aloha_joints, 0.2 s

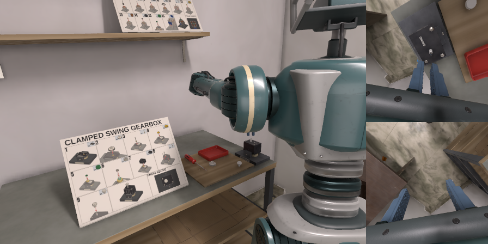R joints 118 53 -125 119 -81 72 -121, 392 -230 179, -1 0 -100, -2 100 0, 70. L joints 92 21 -106 84 -87 75 -123, 504 77 122, 1 0 -100, 8 100 0, 13. Torso joints 482. Base. Camera -549 346 530, 95 6 -30, 5 -100 -6
[1.610, 0.371, -1.842, 1.460, -1.515, 1.313, -2.145, 0.12, 2.051, 0.928, -2.183, 2.082, -1.415, 1.250, -2.117, 0.64, 0.482, 0.000, 0.000, 0.000]

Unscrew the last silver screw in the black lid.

[1.581, 0.358, -1.842, 1.441, -1.537, 1.302, -2.626, 0.12, 2.047, 0.926, -2.185, 2.081, -1.419, 1.246, -2.116, 0.64, 0.483, 0.000, 0.000, 0.000]
